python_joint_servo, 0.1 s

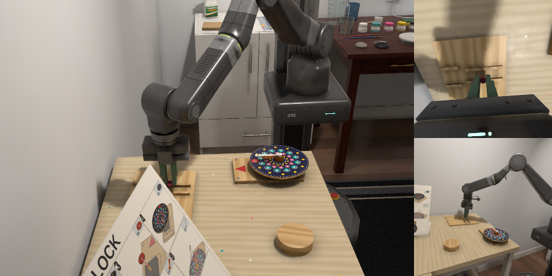R joints 37 64 52 0 63 146, 553 -467 44, 0 1 -100, 4 100 1, 13. Torso joints 461. Camera 1432 -363 686, -86 -1 -51, 1 100 -3
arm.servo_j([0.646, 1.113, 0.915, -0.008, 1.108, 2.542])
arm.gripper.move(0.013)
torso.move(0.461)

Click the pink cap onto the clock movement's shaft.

arm.servo_j([0.623, 1.037, 0.990, -0.017, 1.108, 2.552])
arm.gripper.move(0.000)
